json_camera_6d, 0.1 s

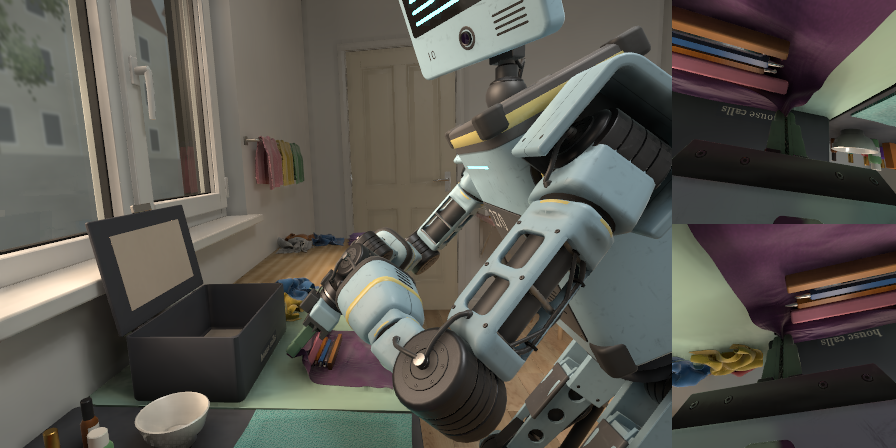R -48 220 938, -62 76 19, -12 15 -98, 2. L -80 238 771, -62 76 19, -13 14 -98, 2. Base. Camera 389, -5 -99 -14
{"right": {"position": [-0.048, 0.220, 0.938], "rotation": [0.776, 0.631, 0.002, -0.117, 0.147, -0.982], "gripper": 0.002}, "left": {"position": [-0.080, 0.238, 0.771], "rotation": [0.772, 0.635, -0.012, -0.129, 0.138, -0.982], "gripper": 0.002}, "base": [0.000, 0.000, 0.000]}

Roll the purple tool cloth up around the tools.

{"right": {"position": [-0.038, 0.216, 0.936], "rotation": [0.736, 0.676, 0.011, -0.117, 0.143, -0.983], "gripper": 0.001}, "left": {"position": [-0.068, 0.233, 0.768], "rotation": [0.739, 0.674, 0.001, -0.129, 0.142, -0.981], "gripper": 0.000}, "base": [0.000, 0.000, 0.000]}
